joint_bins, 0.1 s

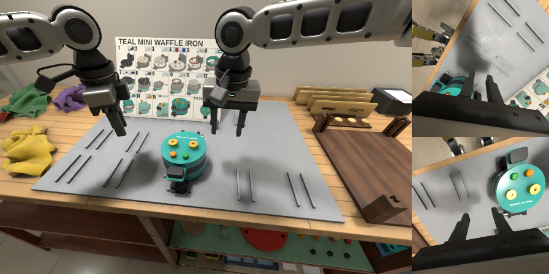R joints 116 19 -109 93 115 -80 75, 438 -44 148, 0 0 -100, 13 99 0, 50. L joints 107 50 -98 103 102 -93 -18, 440 220 151, 0 0 -100, 94 33 0, 26. Torso joints 396. Base. Head 1 42. Camera 124 1 406, 74 1 -67, 2 -100 0

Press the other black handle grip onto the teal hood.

132 141 123 135 128 128 121 116 128 128 128 128 128 128 128 61 128 128 128 128 128 128
